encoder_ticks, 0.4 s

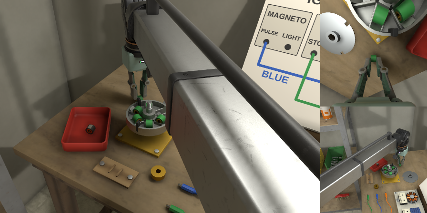R joints 51 87 247 246 0 -87 -11, 649 -739 38, 0 0 -100, 64 77 0, 14. Torso joints 589. Base. Camera 363 -194 481, 29 -72 -62, -91 -41 5
2628,3035,247,246,2046,1060,1920,14,589,0,0,2048

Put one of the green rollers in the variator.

2631,3078,236,235,2046,1007,1567,0,589,0,0,2048
